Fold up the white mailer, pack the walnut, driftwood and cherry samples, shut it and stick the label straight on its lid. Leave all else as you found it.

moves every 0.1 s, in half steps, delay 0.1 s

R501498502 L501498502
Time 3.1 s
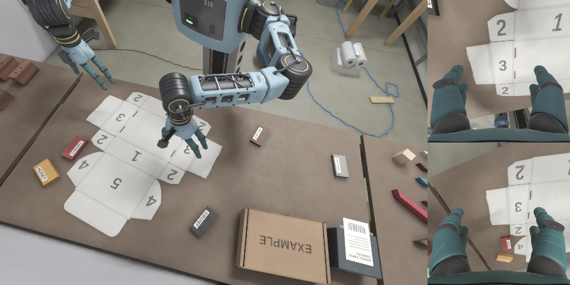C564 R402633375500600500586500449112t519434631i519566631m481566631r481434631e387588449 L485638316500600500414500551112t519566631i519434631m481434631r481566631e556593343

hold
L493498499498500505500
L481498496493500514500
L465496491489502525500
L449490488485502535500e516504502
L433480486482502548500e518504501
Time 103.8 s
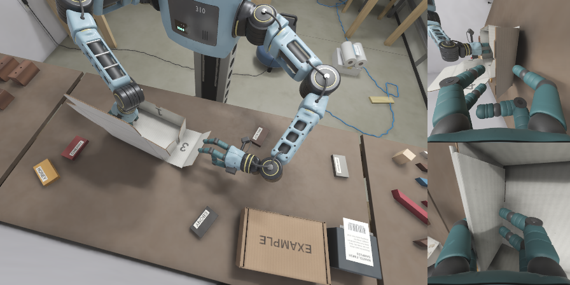C564 R420667353456588520580548464006t519485632i519507630m481507630r481485632e403588399 L504653313414533539530594486044t519530631i519470631m481470631r481479584e589609354

L510546502481500462500
L500546504485500465500
L484536509490500478500
L474524516497500493500
L468512516502500505500
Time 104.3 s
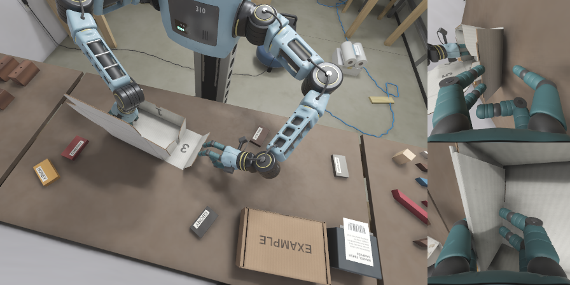C564 R420667353456588520580548464006t519485632i519507630m481507630r481485632e403588399 L504661314422552535548585478048t519530631i519466631m481466631r481479584e589607354

R501504502502500505500 L462510519507500515500i500506499m500506499
L461506520508500518500i500511499m500509499
L462502519508500518500m500511499
L466498517510500517500m501510499
L470496516509500516500m501508499
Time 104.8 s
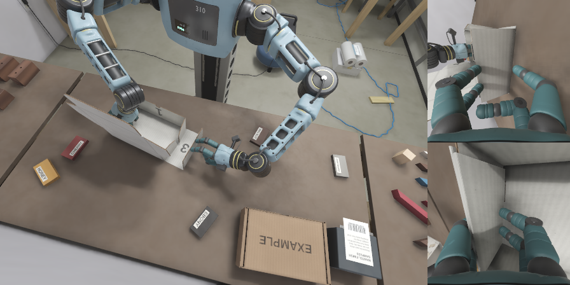C564 R420667353456588520580548464006t519485632i519507630m481507630r481485632e404588399 L496661317416540538536592483048t519530631i519466631m481466631r481479584e587611352

L478498510506500513500
hold
hold
L498500501500498500500i500505499
Lm500502500
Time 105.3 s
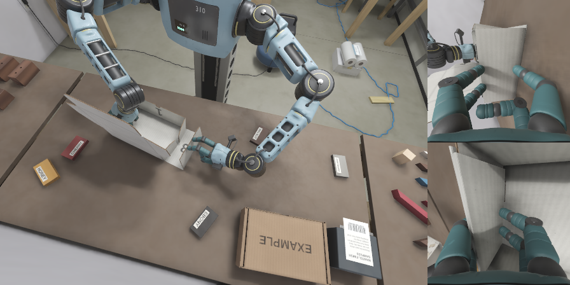C564 R420667353456588520580548464006t519485632i519507630m481507630r481485632e404588399 L494660319414534539531594486044t519530631i519470631m481470631r481479584e586612352

L498500501i500504500
hold
L502492499498500496500
L507478497497500493500
L511468495490500478500
L511468495482500460500i500502500
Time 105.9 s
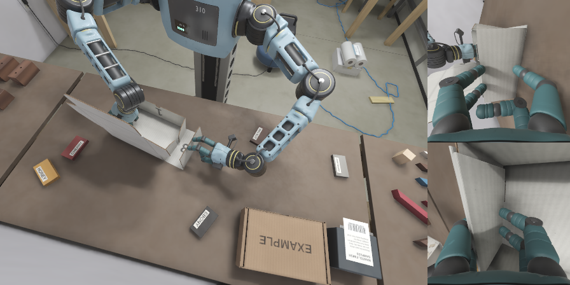C564 R420667353456588520580548464006t519485632i519507630m481507630r481485632e404588399 L494658318415537538533593485043t519530631i519471631m481471631r481479584e587610353

L506474499475500443500i500502500
L504484500470500432500
L501490502466500428500
Re510504493 L500496500464500424500e466450473
L500498500470500437500
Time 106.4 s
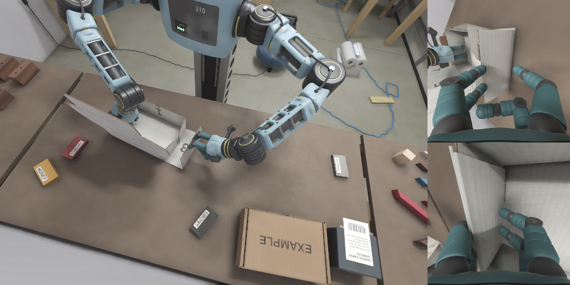C564 R420667353456588520580548464006t519485632i519507630m481507630r481485632e404588399 L496655318441576528569565469042t519530631i519472631m481471631r481479584e586600351

L501498497480498461500
hold
L502506499497500493500i500505500
Lm500503500
hold
